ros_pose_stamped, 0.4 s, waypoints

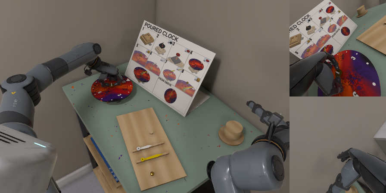R 636 -27 353, 67 73 -16, 70 -68 -21, 96, tips 17 -13 122, 29 106 123, 6 107 125, -18 107 121. L 551 635 52, -1 0 -100, -94 34 0, 10, tips 17 -28 107, 25 -63 109, 6 -45 64, -14 -42 56. Camera 129 -144 783, 46 57 -68, 77 -63 -1
right_pose: {position: {x: 0.6358, y: -0.0272, z: 0.3534}, orientation: {x: -0.726, y: -0.232, z: -0.561, w: 0.322}}
right_gripper: {position: 0.0960}
right_thumb: {thumb_x: 0.0168, thumb_y: -0.0126, thumb_z: 0.1220}
right_index: {index_x: 0.0291, index_y: 0.1060, index_z: 0.1235}
right_middle: {middle_x: 0.0056, middle_y: 0.1069, middle_z: 0.1246}
right_ring: {ring_x: -0.0180, ring_y: 0.1068, ring_z: 0.1211}
left_pose: {position: {x: 0.5509, y: 0.6348, z: 0.0521}, orientation: {x: 0.575, y: -0.818, z: -0.002, w: 0.002}}
left_gripper: {position: 0.0097}
left_thumb: {thumb_x: 0.0170, thumb_y: -0.0278, thumb_z: 0.1074}
left_index: {index_x: 0.0254, index_y: -0.0632, index_z: 0.1088}
left_middle: {middle_x: 0.0056, middle_y: -0.0449, middle_z: 0.0639}
left_ring: {ring_x: -0.0135, ring_y: -0.0423, ring_z: 0.0563}

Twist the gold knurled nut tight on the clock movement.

right_pose: {position: {x: 0.6359, y: -0.0271, z: 0.3531}, orientation: {x: -0.726, y: -0.232, z: -0.561, w: 0.322}}
left_pose: {position: {x: 0.5505, y: 0.6361, z: 0.0518}, orientation: {x: 0.627, y: -0.779, z: -0.007, w: 0.002}}
left_gripper: {position: 0.0000}
left_thumb: {thumb_x: 0.0174, thumb_y: -0.0299, thumb_z: 0.1064}
left_index: {index_x: 0.0254, index_y: -0.0613, index_z: 0.1078}
left_middle: {middle_x: 0.0056, middle_y: -0.0444, middle_z: 0.0643}
left_ring: {ring_x: -0.0133, ring_y: -0.0419, ring_z: 0.0570}
